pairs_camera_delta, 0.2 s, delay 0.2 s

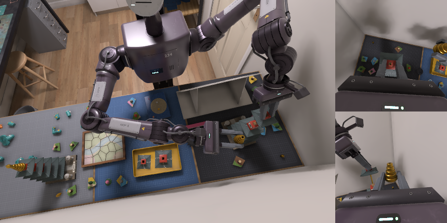R 252 100 565, 99 6 -11, -10 92 -37, 33. L 368 10 592, 20 75 63, -96 29 -4, 25. Base. Camera 897, -8 -38 -92

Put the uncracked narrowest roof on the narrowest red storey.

R: position x=+0 y=+0 z=+0 rotation rx=+0.0 ry=+0.1 rz=+0.0 grip=-33 | L: position x=+2 y=+10 z=+23 grip=-25 | base forward=+0 left=+0 turn_left=+0.0
